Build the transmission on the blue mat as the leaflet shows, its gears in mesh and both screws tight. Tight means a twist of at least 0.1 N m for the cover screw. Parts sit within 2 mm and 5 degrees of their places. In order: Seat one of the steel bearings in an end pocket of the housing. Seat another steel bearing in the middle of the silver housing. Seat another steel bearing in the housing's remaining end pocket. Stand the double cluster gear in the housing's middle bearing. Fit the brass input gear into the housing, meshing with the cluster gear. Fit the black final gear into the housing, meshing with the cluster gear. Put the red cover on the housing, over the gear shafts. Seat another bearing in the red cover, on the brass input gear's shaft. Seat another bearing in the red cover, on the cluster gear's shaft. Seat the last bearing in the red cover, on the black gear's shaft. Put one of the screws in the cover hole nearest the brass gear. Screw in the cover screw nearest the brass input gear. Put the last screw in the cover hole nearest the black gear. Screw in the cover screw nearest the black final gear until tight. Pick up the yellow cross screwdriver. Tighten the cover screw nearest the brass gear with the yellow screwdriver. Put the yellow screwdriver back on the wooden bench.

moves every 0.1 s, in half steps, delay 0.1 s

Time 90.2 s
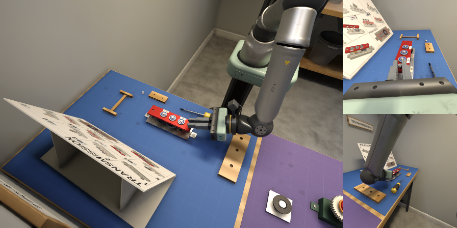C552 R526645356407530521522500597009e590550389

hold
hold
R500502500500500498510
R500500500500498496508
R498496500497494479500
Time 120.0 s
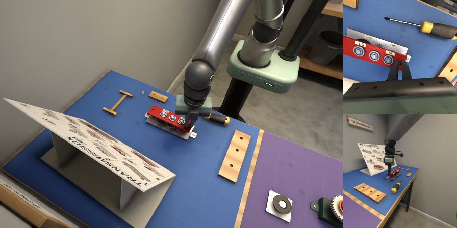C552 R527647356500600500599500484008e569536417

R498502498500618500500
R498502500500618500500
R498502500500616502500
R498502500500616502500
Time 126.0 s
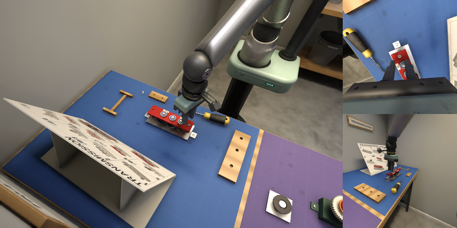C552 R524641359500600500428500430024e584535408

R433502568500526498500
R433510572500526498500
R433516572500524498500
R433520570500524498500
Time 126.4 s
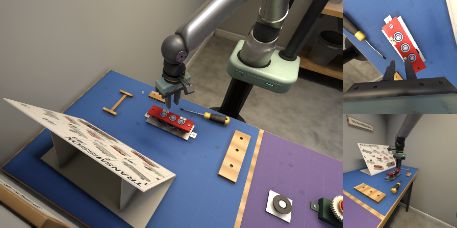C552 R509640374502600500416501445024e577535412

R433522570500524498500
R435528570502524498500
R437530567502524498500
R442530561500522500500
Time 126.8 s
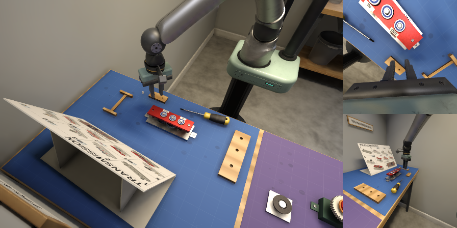C552 R495645390503600500408503462024e566540414

R449530554500520500500
R458528543500516500500
R470526531500512500500
R483520520
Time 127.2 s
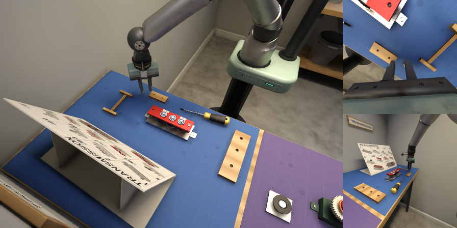C552 R483652402504600500403504476024e557546416

R491514509502502500500
hold
hold
hold
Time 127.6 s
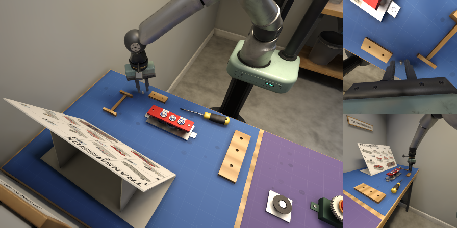C552 R481655405504600500402504479024e554548416

R498516500500504500500
R496530498500506498500
R496526498
R498516498500500500476
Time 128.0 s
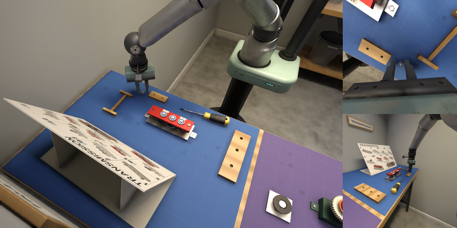C552 R480658404505600500402505481024e553550416

hold
hold
R502502500
R502498500
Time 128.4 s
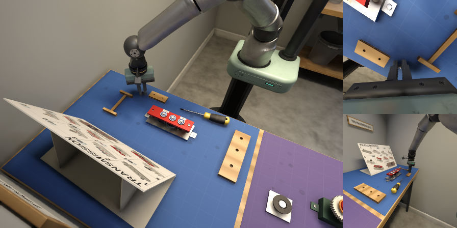C552 R480660404505600500402505482009e552552415

R502482498
R503464494494498497500
R509456479479496491500
R515458464464494483500
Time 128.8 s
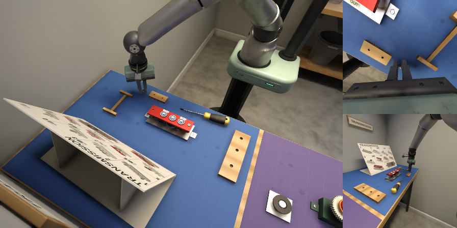C552 R481656403506600499402505481009e553549416

R518460456454490480500
R520464452450490482500
R520466452448492481500
R520468452448492481500
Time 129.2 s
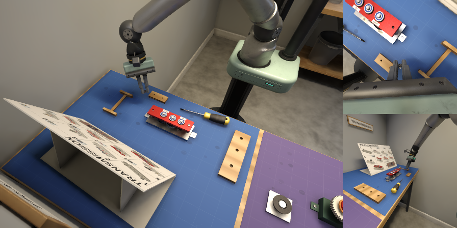C552 R485646393521591464405510471009e549546428

R520472452448492483500
R520474450447492485500
R520476450447494485500
R518480452447494485500
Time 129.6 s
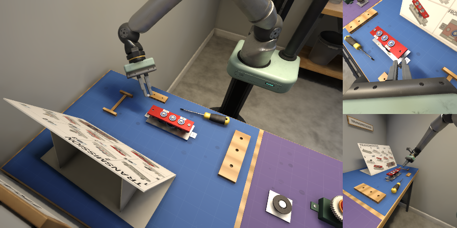C552 R489641383532571438408509462009e543548438

R518484456449496488500
R517492462455496488500
R514508471467498492500
R506524481478500495500
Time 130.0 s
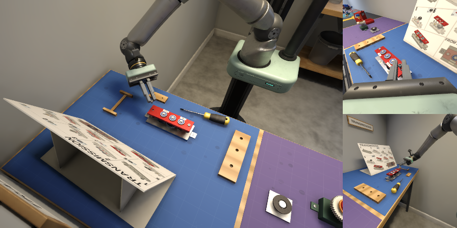C552 R493637373541537417410501456009e535556444

R503526492
R502520498
R502512500
hold
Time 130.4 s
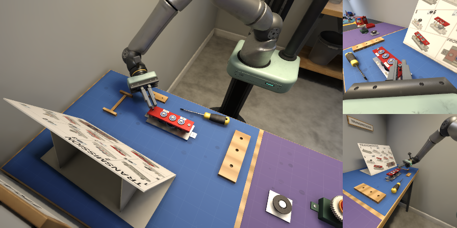C552 R494642371541531414410500456009e532562445

hold
hold
R500504500
R498508500
R498508500
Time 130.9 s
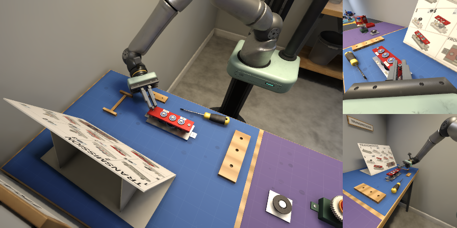C552 R494643371541531414410500456009e531562444

R500508500
R500508500
R500508502
R498504500500500500500
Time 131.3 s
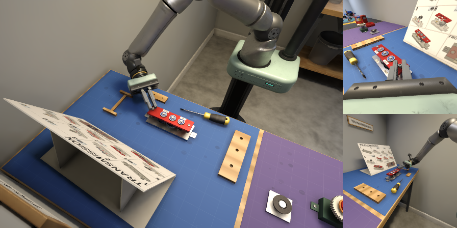C552 R494645371541531415410500456009e531564444

R498502500
hold
hold
R498500500500500500510
R498500500504494502508
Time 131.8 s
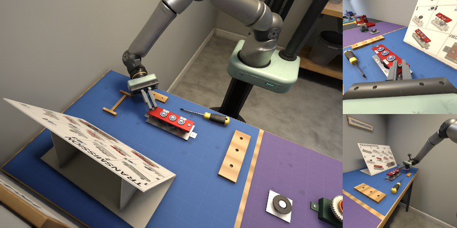C552 R494645371542531415410500456009e530564444

R502496500520460517500
R504492500536424531500
R504494499541408543500
R502496502536404551500
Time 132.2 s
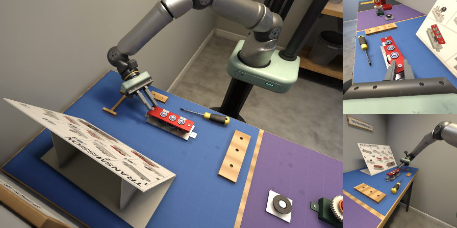C552 R494644372563553443434498425017e531568436

R501498504527404556500
R500504502517404561500
R498502502502404561500
R498502502492402562500
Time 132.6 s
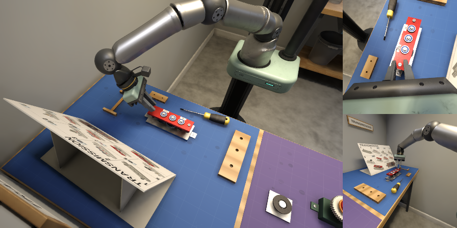C552 R494644372552585499501498400017e538571417

R496504503480404560500
R496502501473404553500
R498502502473400537500
R500502496477394521500
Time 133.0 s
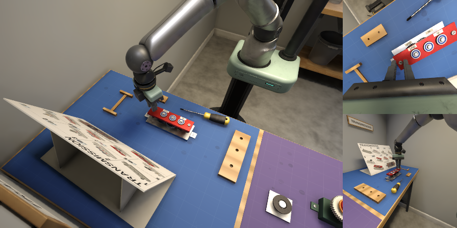C552 R493645373508599506570499428017e553550415

R498500498487390508500
R500498500496388501500
R500500500498388500500
R500502500500388500500
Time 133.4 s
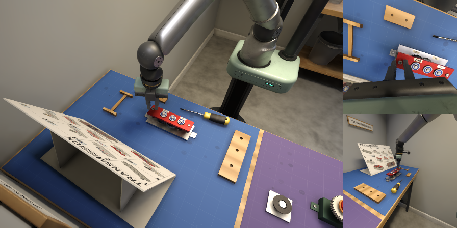C552 R493645372500600500600500505017e554543424

R500502500500386500500
R500502498500386500500
R500502502500386500500
R500504500500386500500
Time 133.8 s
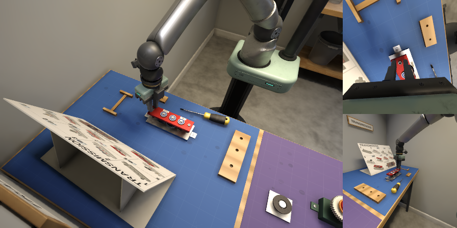C552 R493645372500600500561500580017e550545429

R500504500500388500500
R500502500500404500483
R500502500500484500500
R500502500500572500500
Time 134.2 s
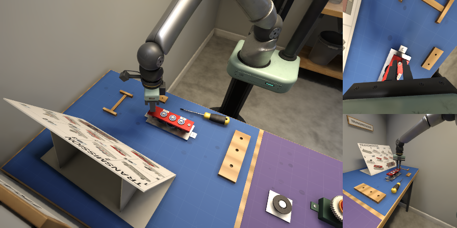C552 R493646372500600500494500600012e545547435

R500502500500610500500
R500502500500618500500
R500502500500618500500
R500502500500616500500
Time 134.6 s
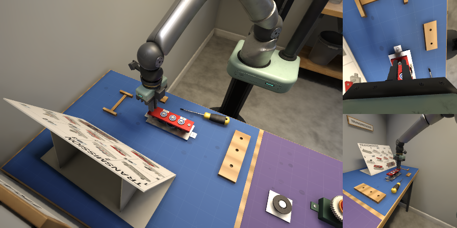C552 R493646372500600500559500580009e549545430

R500502500500616500500
R500502500500616500500
R500502500500616500500
R498502500500618500500
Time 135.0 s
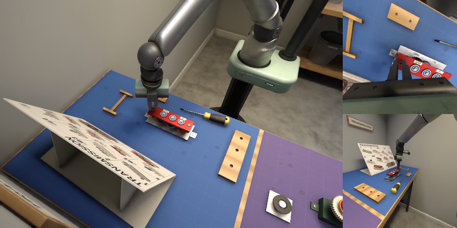C552 R493646372500600500600500504009e554544424

R498502500500616498500
R498502500500616500500
R498502500500616500500
R498502500500616500500
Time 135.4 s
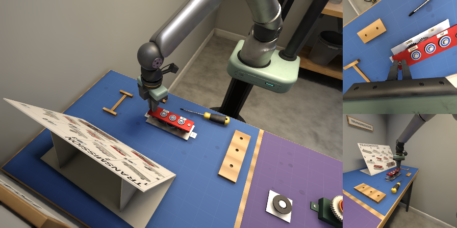C552 R494646372500600500557500418009e558543418

R498502500500618500500
R498502500500616500500
R498502500502616500500
R498502500502618500500
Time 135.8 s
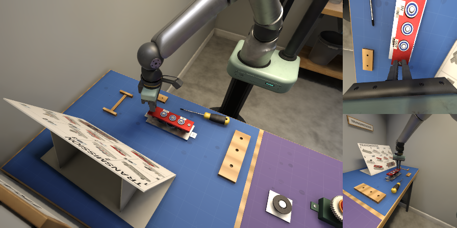C552 R494646372500600499482499402009e563544411

R498502500500616500500
R498502502500616500500
R498502502502616500500
R498502502502616500500
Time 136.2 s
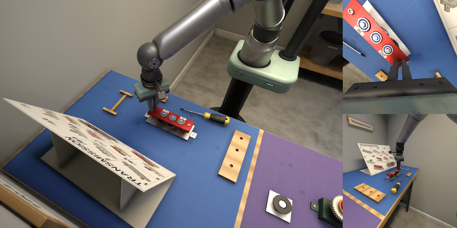C552 R494646372501600499412500453009e567546405

R498502502502618500500
R500502502500608500500
R500502500500566500500
R500502500502522500500
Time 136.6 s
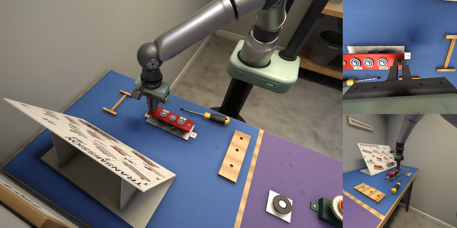C552 R493646372500600499407500537009e571550399

hold
R500502502500500500500
hold
R500502500500492500510
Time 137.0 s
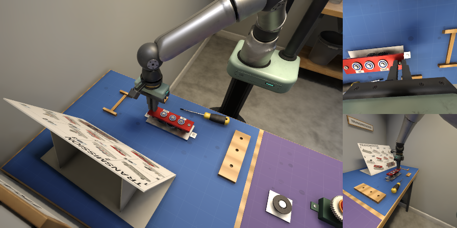C552 R493646372500600500411500546009e572550398

R500500500500450500508
R500500500500406500500
R500498502500386500500
R500498500500384500500
